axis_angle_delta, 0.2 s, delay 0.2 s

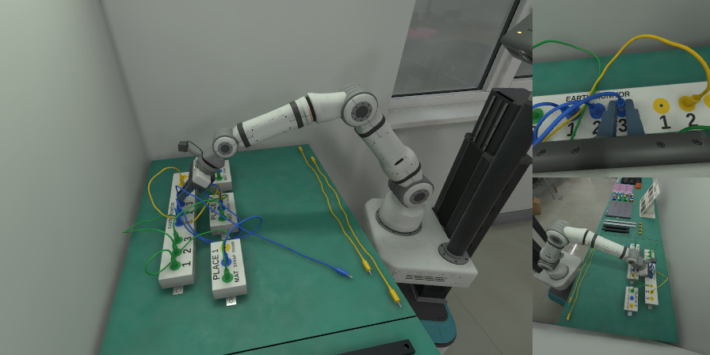R 804 181 876, 65 19 -74, 28 -96 0, 12. Base. Camera 471 822 1424, 9 -81 -59, -99 -10 -1

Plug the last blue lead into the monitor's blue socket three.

position: -0.1 0.0 -2.4; rotation: -0.52 0.85 -0.11 0.5; gripper: 0.0
